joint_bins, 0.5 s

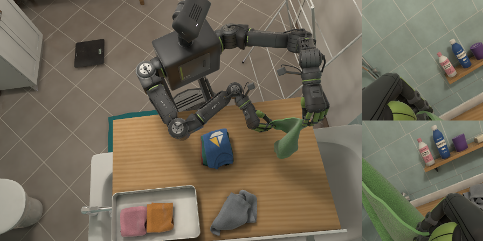R joints 84 0 -81 102 11 -93 151, 520 170 1077, 58 70 -41, 79 -61 9, 0, tips 15 40 124, 21 50 126, 5 40 122, -12 47 122, -27 49 109. L joints 107 45 -62 82 78 -69 22, 606 215 1262, 41 -22 -89, -85 26 -45, 0, tips 14 -41 125, 22 -53 126, 4 -50 126, -13 -47 122, -28 -49 109. Torso joints 360. Base. Camera 805 -252 2248, -38 6 -92, 41 90 -11

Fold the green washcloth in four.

146 145 132 148 161 123 94 0 128 128 128 128 128 128 128 128 128 128 128 128 128 128 128 122 136 132 128 142 125 110 0 128 128 128 128 128 128 128 128 128 128 128 128 128 128 128 128 128 128 128
